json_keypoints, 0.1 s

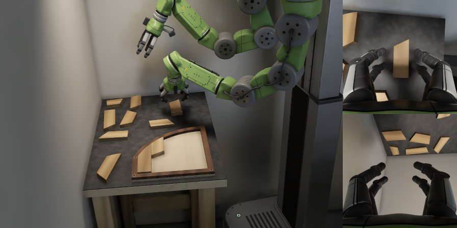R 523 -322 279, 51 -9 -85, 19 98 0, 60, tips 18 -38 147, 18 38 147, -18 38 147, -18 -38 147. L 415 -247 71, -5 -53 -85, -100 10 0, 60, tips 18 38 146, 18 -38 147, -18 -38 146, -18 38 146. Base. Camera 715 1393 910, -15 -86 -49, -98 20 -6
{"right": {"points": [461.7, -310.6, 381.4, 515.8, -361.4, 278.9, 530.8, -282.4, 279.2], "thumb": [18.4, -38.5, 146.7], "index": [18.4, 37.9, 146.7], "middle": [-18.4, 37.9, 146.7], "ring": [-18.4, -37.9, 146.7]}, "left": {"points": [420.9, -183.0, 172.4, 375.6, -242.8, 70.6, 454.9, -250.5, 71.0], "thumb": [18.4, 37.9, 146.4], "index": [18.4, -37.7, 146.5], "middle": [-18.4, -37.6, 146.3], "ring": [-18.4, 37.7, 146.1]}, "base": [0.0, 0.0, 0.000]}

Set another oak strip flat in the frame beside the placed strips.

{"right": {"points": [461.8, -310.4, 381.5, 515.8, -361.3, 279.0, 530.9, -282.0, 279.3], "thumb": [18.4, -38.4, 146.7], "index": [18.4, 37.8, 146.8], "middle": [-18.4, 37.8, 146.8], "ring": [-18.4, -37.8, 146.8]}, "left": {"points": [417.2, -189.9, 166.8, 371.0, -256.8, 69.9, 450.4, -263.9, 69.8], "thumb": [18.4, 37.4, 146.1], "index": [18.4, -37.5, 146.5], "middle": [-18.4, -37.1, 146.4], "ring": [-18.4, 38.0, 146.1]}, "base": [0.1, 0.0, 0.000]}
